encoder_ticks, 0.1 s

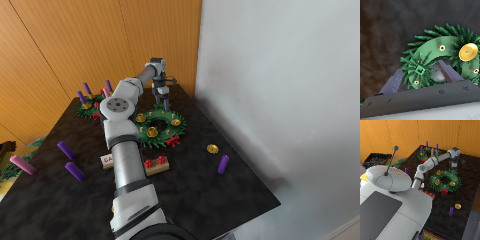R joints -14 110 100 49 68 95 38, 892 -127 87, 0 -1 -100, -95 -31 1, 90. Torso joints 668. Base. Head -18 38. Camera 252 -27 472, 75 -25 -62, -31 -95 0
1885,3296,3184,2609,2823,3131,2475,90,668,0,0,2048,1841,2482

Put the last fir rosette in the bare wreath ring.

1881,3287,3186,2620,2829,3115,2470,89,668,0,0,2048,1841,2482
